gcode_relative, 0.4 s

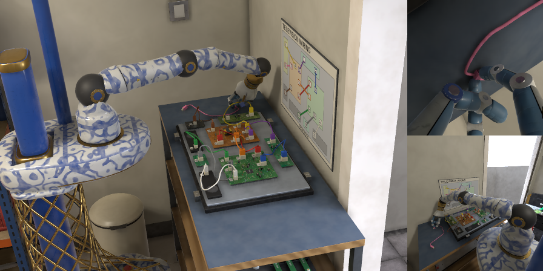R 618 294 13, -28 49 -83, -47 68 56, 20, tips 0 28 102, 13 7 146, -9 5 148. Base. Camera 106 -1742 1053, 15 86 -49, 98 -21 -6

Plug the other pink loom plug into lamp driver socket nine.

G91 G1 X0.0 Y0.0 Z0.0 A0.0 B0.0 C0.0 S3.9
M100 (index) 1.3 0.5 1.0
M100 (middle) 5.8 -1.7 -4.2
